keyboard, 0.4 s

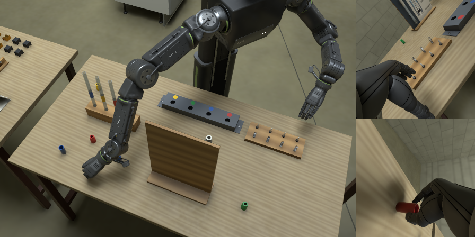R -357 1247 611, -43 84 33, -61 1 -79, 11, tips 13 22 105, 13 55 105, 5 37 62, -8 34 56, -18 33 50. L 559 1175 879, 0 100 0, 61 0 79, 81, tips 13 10 103, 18 -89 104, 3 -90 105, -11 -90 102, -24 -88 86. Base. Camera 1287, 0 82 57, 100 0 0

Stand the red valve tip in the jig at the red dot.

R> d8 r22 w5 q6 l1 x11 thumb 0 6 -2 index 2 -6 -2 middle 0 0 -2 ring 0 0 -2 little 0 0 -1
